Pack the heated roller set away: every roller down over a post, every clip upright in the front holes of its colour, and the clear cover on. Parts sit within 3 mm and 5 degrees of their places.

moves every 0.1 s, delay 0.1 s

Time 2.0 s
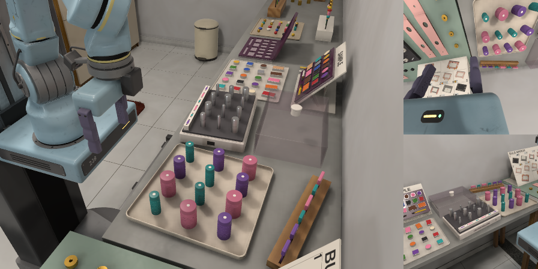C537 R466584368500600500532500595072e416501425

hold
R508506506
R519514514500499500477
R529522522
R535527526
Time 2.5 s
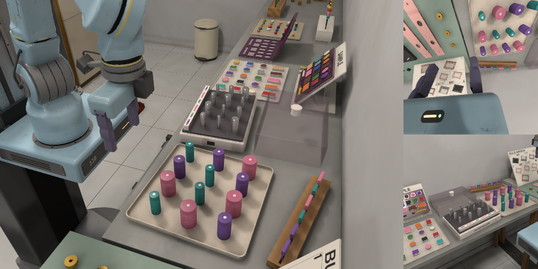C537 R471588372500600499531501595060e418501424

R538529528500499500500
R538528529
R538528529500499500500
R538528528
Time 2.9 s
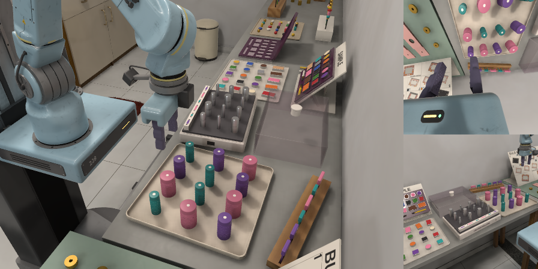C537 R488601385500600500530500595049e428505422

R538528527500499500500
R537528528
R537528529500499500500
R537528528
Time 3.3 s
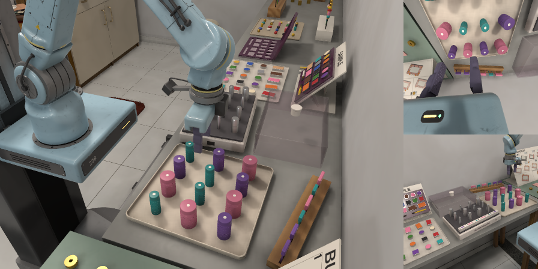C537 R505613398500600500529500596049e443511421

R538528527500499499500
R538528528
R537529528500499500500
R537531527500499500500
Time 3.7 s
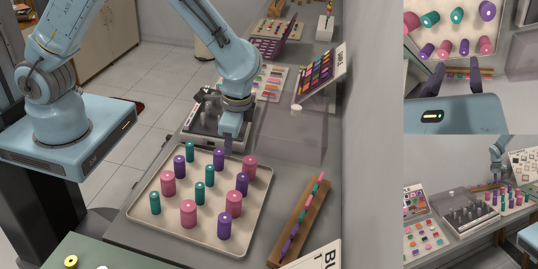C537 R521626410500600500528500596049e459520423

R531533522
R521533516500499499500
R512524509
R505511503
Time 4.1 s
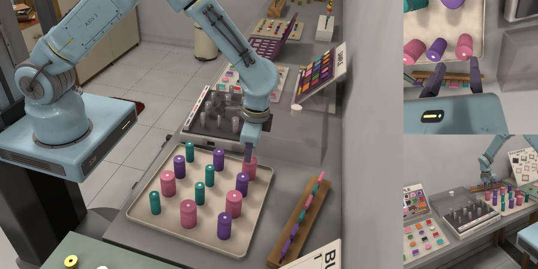C537 R533640419500600500526500597049e473532427

hold
hold
hold
R499501500
R499507501
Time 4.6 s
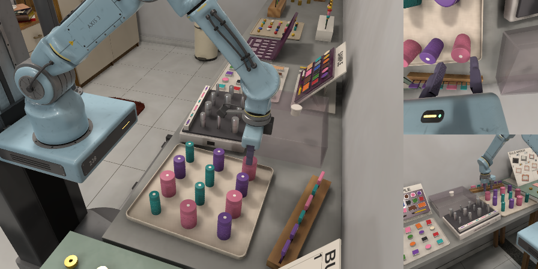C537 R534641419500600500526500597049e475534427

R500515502
R500521501
R500522500500500500460
R500515499500500500460
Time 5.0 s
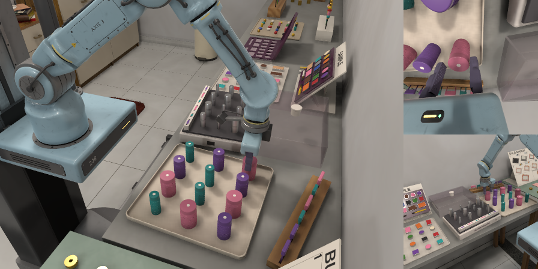C537 R534648420500600500526500597048e477537427

R500507499500500500460
R499501499500500500463
hold
hold
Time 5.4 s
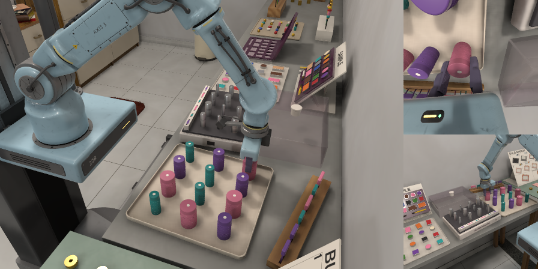C537 R534651419500600500526500597036e479539426

R500484500
R500465501
R500453510
R501455522
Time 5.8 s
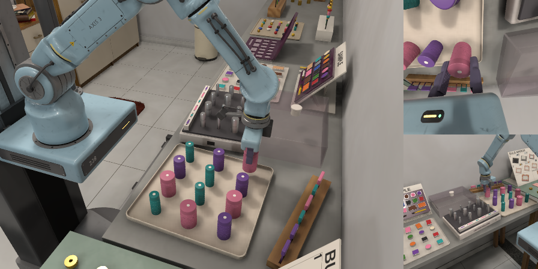C537 R534641420500600500526500596036e475535427

R503465535
R503474546
R504484552
R504490554
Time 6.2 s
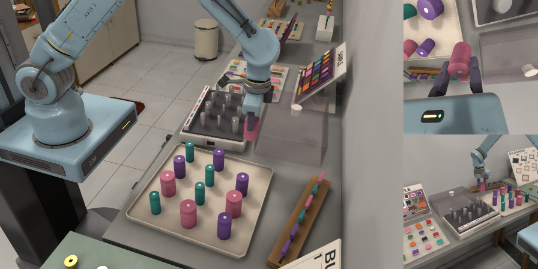C537 R535627437500600500526500597036e469527436

R504493555
R503493554
R503493554
R503493555
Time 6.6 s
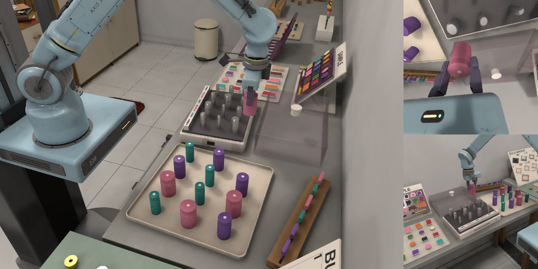C537 R536623461500600500526500597036e469527448

R504493554
R504493554
R504493555499500500500
R503495554
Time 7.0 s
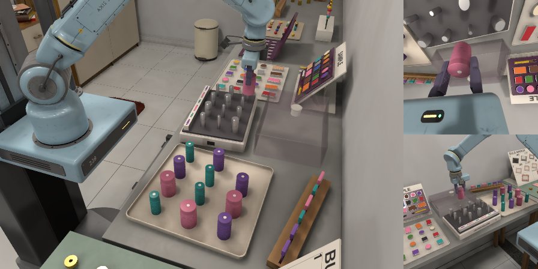C537 R538620485500600500526500596036e470529461

R503500546
R503506536
R502505519
R500502506
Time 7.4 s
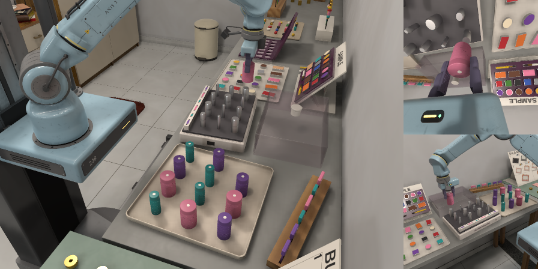C537 R539621503500600499526501596036e471535472

hold
hold
R499510500
R499519500501500500500
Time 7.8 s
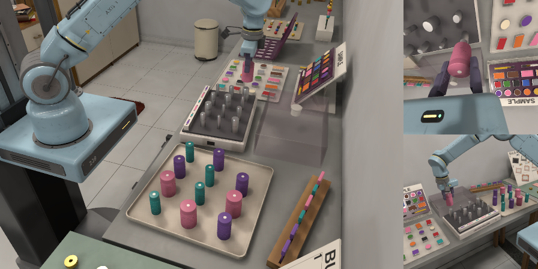C537 R539621503500600499526501596036e471536473

R499522500
R500521499
R500523500
R500528500
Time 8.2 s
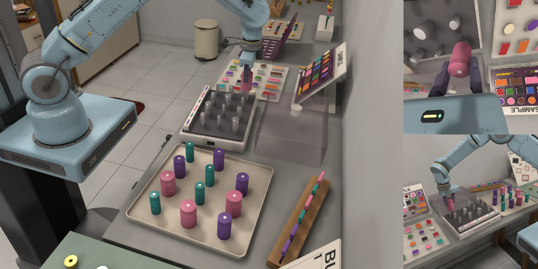C537 R539631503500600500526500596036e474539473

R500524500
R499516500
R499508500
hold
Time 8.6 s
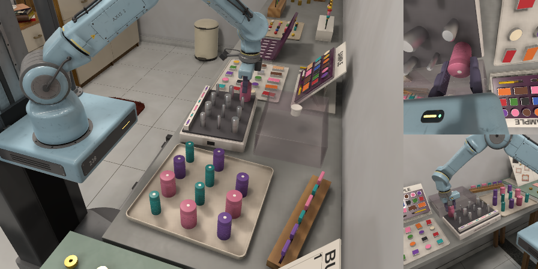C537 R539640503500600500526500596036e477543474

R500500500
hold
R500500500500500500510
hold
hold
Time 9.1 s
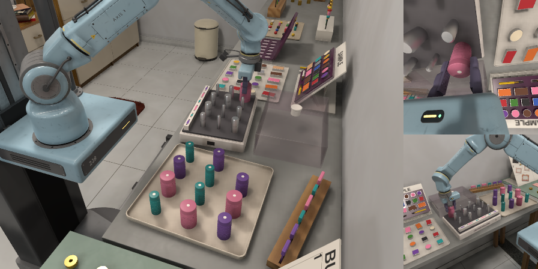C537 R539640503500600500526500596041e477544475

hold
hold
hold
R500482501
R499464500
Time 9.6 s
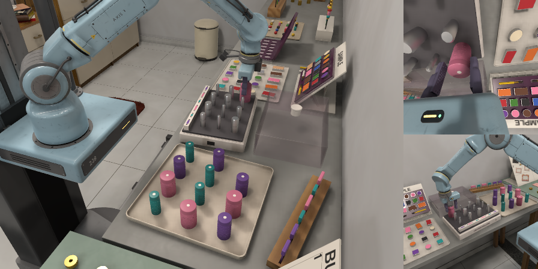C537 R538640504500600500526500596046e477544475

R493455491
R486461479500500500488
R478476466
R472493458
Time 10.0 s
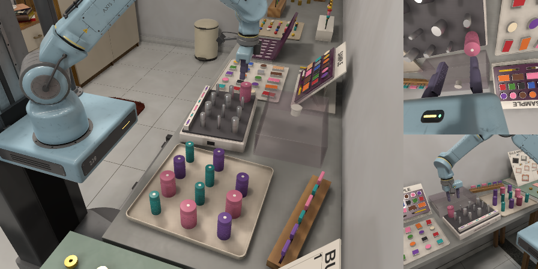C537 R534622497501600500526500596041e470533470

R470504454
R470509454
R470511455
R470511454
